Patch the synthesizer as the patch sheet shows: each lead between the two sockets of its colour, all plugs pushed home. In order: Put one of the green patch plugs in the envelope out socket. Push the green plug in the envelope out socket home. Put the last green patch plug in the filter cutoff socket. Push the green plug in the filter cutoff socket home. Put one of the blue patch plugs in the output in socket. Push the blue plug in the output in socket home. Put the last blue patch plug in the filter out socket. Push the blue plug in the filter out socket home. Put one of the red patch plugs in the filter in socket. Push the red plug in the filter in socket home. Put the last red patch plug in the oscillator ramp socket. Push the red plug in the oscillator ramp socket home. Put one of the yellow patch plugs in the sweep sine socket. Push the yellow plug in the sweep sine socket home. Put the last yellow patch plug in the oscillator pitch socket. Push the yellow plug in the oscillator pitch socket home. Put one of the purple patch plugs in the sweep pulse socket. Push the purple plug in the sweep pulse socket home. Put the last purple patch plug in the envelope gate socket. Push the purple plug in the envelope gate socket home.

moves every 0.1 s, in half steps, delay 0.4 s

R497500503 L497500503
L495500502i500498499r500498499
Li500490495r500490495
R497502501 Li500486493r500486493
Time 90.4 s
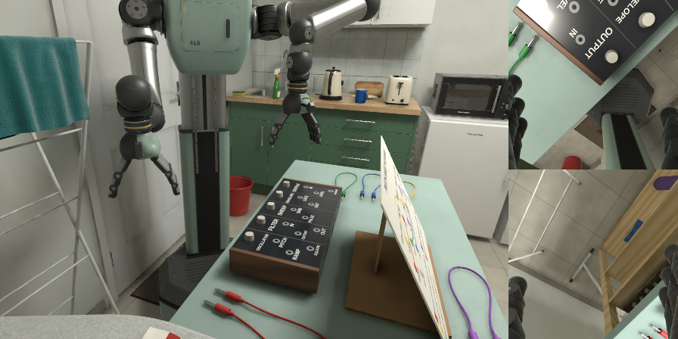C522 R429584423500600499596501529126t500425645i523574647m500574647r477574647e406558507 L529570489499600499404499471126t500576645i523426647m500426647r477426647e579466532

Li500480489r500480489
Li500484491r500484491
Li500487491r500487491
Li500491492r500491492
Li500494495r500494495
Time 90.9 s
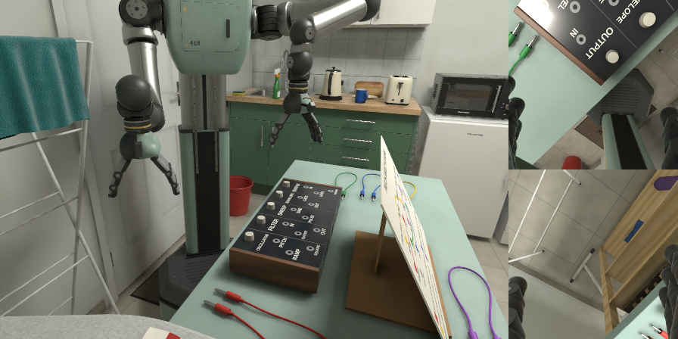C522 R429584423499600499596501529126t500425645i523574647m500574647r477574647e406558507 L529570489499600499404499471126t500576645i523419643m500426647r477419643e579466532

hold
L513482486496500501500t500496500m500504500
L542454459489500502500t500493500m500507500
L562434443484498503500t500490500m500510500
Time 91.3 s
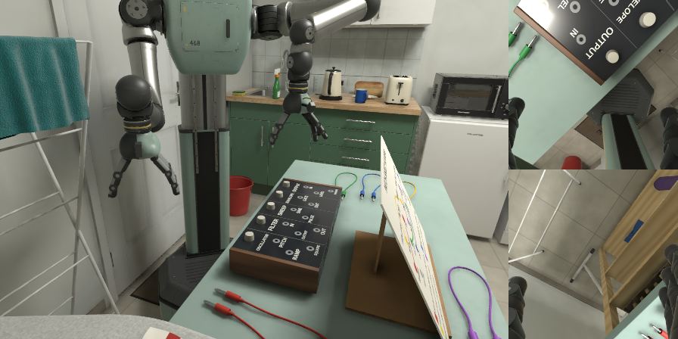C522 R429584423499600499596501529126t500425645i523574647m500574647r477574647e406558507 L529570489499600499404499471126t500576645i523401632m500426647r477401632e579467532

L568430439482498502500t500489500m500510500
L565430440484498503500m500506500
L565430440484498503500t500493502i500501501m500514502r500501501
L564430438482498502500t500505500i500500499m500500499r500500499e508490526
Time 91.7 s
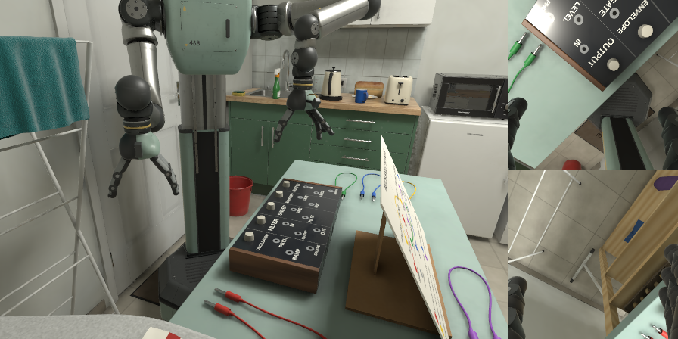C522 R429584422500600499596501529126t500425645i523574647m500574647r477574647e406558507 L534565484498600495404497471125t500572645i523397629m500430647r477397629e581465536

L566432438482498502500t500502499m500501499e504490518
L565434440484498503500t500499499i500499499r500499499e502496507
L565434440483496505500t500495499i500498498r500498498e499496497
L568440437482496504500t500492501i500498498m500512501r500498498e495494490
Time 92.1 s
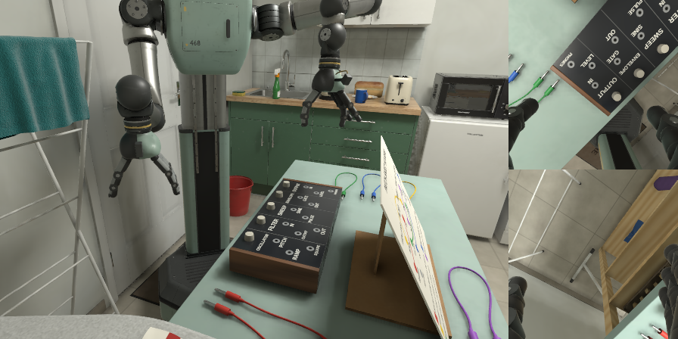C522 R429584423499600499596501529126t500425645i523574647m500574647r477574647e406558507 L550550471496598482405491470104t500562646i523397629m500441647r477398629e585461547

L570452433480496502500t500481501i500501501m500529500r500501501
L573462430480496502500t500499499i500496496m500498500r500496496
L576474429480496504500t500503499i500496496m500490499r500496496
L578480428480494504500m500483499
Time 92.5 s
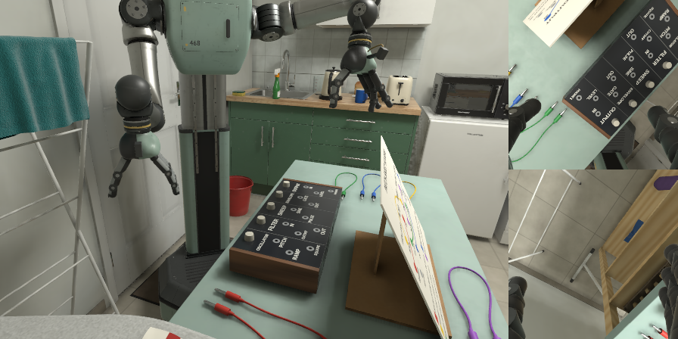C522 R429583423499600499596501529126t500425645i523574647m500574647r477574647e406558507 L566534456494595470406484470103t500562646i523400632m500442646r477400632e586458551

L580484428480494504500i500496496r500496496
L578486428478494503500i500496496r500496496
L578488428478494503500
L574488433480494504500
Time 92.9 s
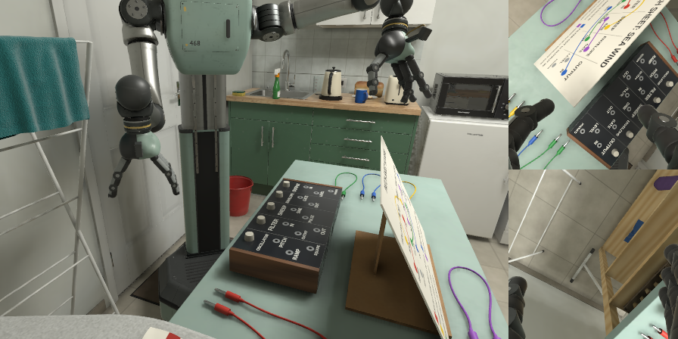C522 R429584423499600499596501529126t500425645i523574647m500574647r477574647e406558507 L583526440492590456407478471088t500555646i523400632m500450648r477400632e585457549

L569490435482492504500e444526394
L547494451484494503500e441528401
L516492478e456530425
Le468530446
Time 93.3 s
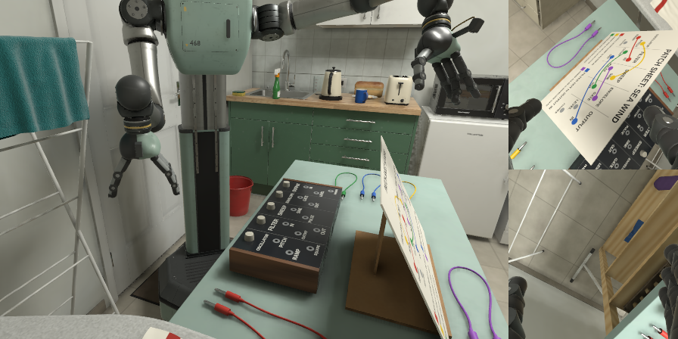C522 R429584423499600499596501529126t500425645i523574647m500574647r477574647e406558507 L602522424492582443409471471099t500559645i523401632m500442647r477401632e582460540

L490502511
hold
hold
hold
